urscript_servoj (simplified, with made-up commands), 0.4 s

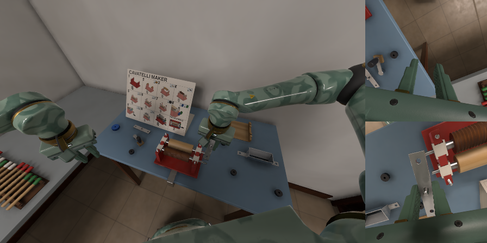R joints 102 46 -109 127 -123 90 -87, 372 -174 160, 1 0 -100, 61 79 1, 21. L joints 122 57 -126 125 -111 83 -122, 393 260 195, 0 -1 -100, -32 95 -1, 28. Torso joints 333. Base. Camera 145 -15 588, 66 -13 -74, -19 -98 0
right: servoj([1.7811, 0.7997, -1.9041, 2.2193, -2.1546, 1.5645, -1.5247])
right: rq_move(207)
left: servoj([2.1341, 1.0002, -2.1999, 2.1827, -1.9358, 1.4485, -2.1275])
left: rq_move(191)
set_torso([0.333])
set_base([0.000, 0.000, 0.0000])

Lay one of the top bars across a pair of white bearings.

right: servoj([1.7368, 0.7014, -1.9134, 2.1937, -2.1851, 1.5274, -1.5450])
right: rq_move(255)
left: servoj([2.1343, 1.0026, -2.2002, 2.1835, -1.9358, 1.4477, -2.1287])
set_base([0.000, 0.000, 0.0002])
